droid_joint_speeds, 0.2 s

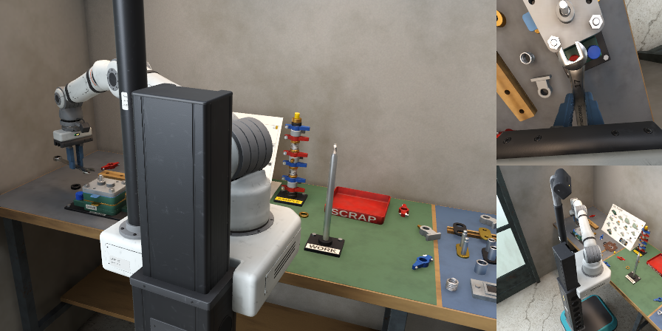R joints -71 72 42 0 67 -5, 304 705 922, -1 0 -100, -97 25 1, 18. Torso joints 596. Base. Camera -737 -375 1459, 86 38 -35, 41 -91 3

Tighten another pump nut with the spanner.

[0.11, 0.20, -0.33, 0.00, 0.10, 0.07, 1.00, 0.000, 0.000, 0.000, 0.00]
